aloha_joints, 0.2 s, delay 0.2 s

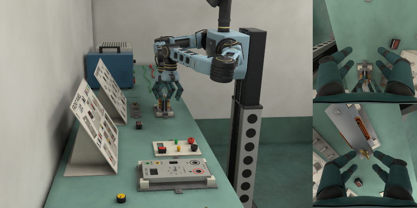R joints 83 7 -90 97 83 -90 -59, 373 65 111, 0 0 -100, -86 51 0, 37, tips 19 -27 131, 19 27 131, -19 26 131, -19 -27 131. L joints 76 70 -72 132 -91 96 60, 363 236 161, 0 0 -100, 100 -1 0, 55, tips 19 36 131, 19 -35 131, -19 -35 131, -19 36 131. Torso joints 732. Base. Camera 581 1778 635, -9 -95 -31, -100 10 1
[1.323, 1.223, -1.262, 2.299, -1.590, 1.682, 1.055, 0.49, 0.019, 0.036, 0.131, 0.019, -0.035, 0.131, -0.019, -0.035, 0.131, -0.019, 0.036, 0.131, 1.448, 0.123, -1.572, 1.695, 1.449, -1.566, -1.030, 0.33, 0.019, -0.027, 0.131, 0.019, 0.027, 0.131, -0.019, 0.026, 0.131, -0.019, -0.027, 0.131, 0.732, 0.000, 0.000, 0.000]

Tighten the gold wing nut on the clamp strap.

[1.323, 1.223, -1.262, 2.298, -1.589, 1.681, 1.055, 0.50, 0.019, 0.036, 0.131, 0.019, -0.036, 0.131, -0.019, -0.036, 0.131, -0.019, 0.036, 0.131, 1.451, 0.121, -1.574, 1.699, 1.443, -1.566, -1.031, 0.29, 0.019, -0.023, 0.131, 0.019, 0.024, 0.131, -0.019, 0.023, 0.131, -0.019, -0.023, 0.131, 0.732, 0.000, 0.000, 0.000]
